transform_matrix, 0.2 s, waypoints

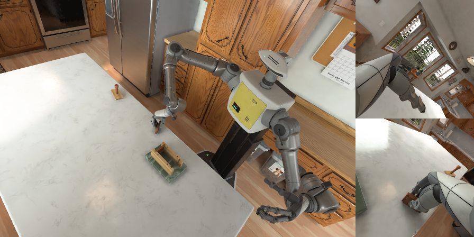R 571 -220 971, 2 12 -99, 77 -63 -6, 7, tips 17 40 134, 25 64 134, 6 63 132, -12 61 131. L 501 457 1361, 56 -83 -4, -83 -55 -6, 104, tips 9 10 133, 25 -112 135, 7 -113 135, -11 -113 131. Base. Camera 989 485 1959, -43 -54 -73, -87 45 18
right matrix: 0.637 0.771 0.020 0.571 0.763 -0.634 0.123 -0.220 0.108 -0.063 -0.992 0.971; gripper: 0.007; thumb: 0.017 0.040 0.134; index: 0.025 0.064 0.134; middle: 0.006 0.063 0.132; ring: -0.012 0.061 0.131
left matrix: -0.023 -0.830 0.557 0.501 -0.067 -0.555 -0.829 0.457 0.997 -0.057 -0.043 1.361; gripper: 0.104; thumb: 0.009 0.010 0.133; index: 0.025 -0.112 0.135; middle: 0.007 -0.113 0.135; ring: -0.011 -0.113 0.131
base: 0.000 0.000 0.000

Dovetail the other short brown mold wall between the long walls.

right matrix: 0.640 0.768 0.023 0.572 0.760 -0.637 0.127 -0.220 0.113 -0.064 -0.992 0.974; gripper: 0.000; thumb: 0.020 0.054 0.130; index: 0.025 0.059 0.133; middle: 0.007 0.060 0.131; ring: -0.011 0.056 0.129
left matrix: -0.025 -0.830 0.557 0.501 -0.068 -0.555 -0.829 0.456 0.997 -0.058 -0.043 1.361
base: 0.000 0.000 -0.001
